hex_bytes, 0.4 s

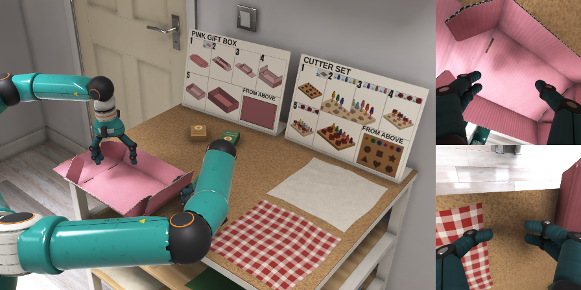R -44 845 1002, -23 96 19, -73 -29 62, 47, tips 0 -32 129, 12 31 131, -12 32 131. L -303 819 1236, 7 100 2, 98 -6 -18, 92, tips 0 55 146, 12 -54 147, -12 -54 147. Base. Camera 897, 0 53 85, 100 0 0

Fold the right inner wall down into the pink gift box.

800800800800800800A108008008008008008008008008008808847D278C86F4872D08008498018007C48018007C4801800800800
